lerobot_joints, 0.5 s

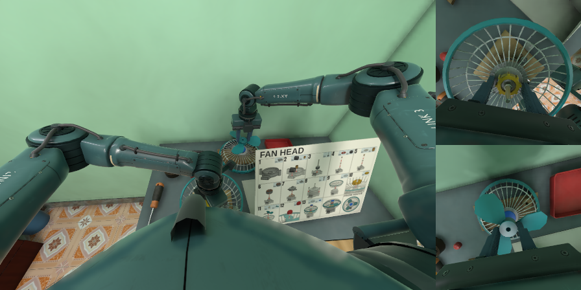R joints 94 29 -117 76 -80 67 -132, 544 -187 913, 0 -1 -100, -7 -100 1, 37. L joints 76 12 -103 113 71 -81 37, 295 -16 885, 0 0 -100, -92 -39 0, 58. Torso joints 449. Base. Head -8 48. Camera 107 -11 1375, 66 -9 -74, -14 -99 0
{"right_j1.pos": 94.2, "right_j2.pos": 29.0, "right_j3.pos": -116.8, "right_j4.pos": 75.8, "right_j5.pos": -80.2, "right_j6.pos": 67.3, "right_j7.pos": -132.1, "right_grip.pos": 33, "left_j1.pos": 76.3, "left_j2.pos": 12.0, "left_j3.pos": -103.2, "left_j4.pos": 113.0, "left_j5.pos": 71.1, "left_j6.pos": -81.0, "left_j7.pos": 36.9, "left_grip.pos": 52, "t1.pos": 448.7, "forward.pos": 0.0, "left.pos": 0.0, "turn_left.pos": 0.0, "pan.pos": -8.1, "tilt.pos": 47.9}

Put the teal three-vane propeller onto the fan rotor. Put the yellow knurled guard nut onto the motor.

{"right_j1.pos": 94.3, "right_j2.pos": 29.0, "right_j3.pos": -116.8, "right_j4.pos": 75.9, "right_j5.pos": -80.1, "right_j6.pos": 67.4, "right_j7.pos": -132.1, "right_grip.pos": 0, "left_j1.pos": 69.1, "left_j2.pos": 13.4, "left_j3.pos": -96.2, "left_j4.pos": 113.3, "left_j5.pos": 66.6, "left_j6.pos": -88.1, "left_j7.pos": 102.5, "left_grip.pos": 52, "t1.pos": 447.7, "forward.pos": -0.1, "left.pos": 0.0, "turn_left.pos": 0.0, "pan.pos": -8.1, "tilt.pos": 47.9}
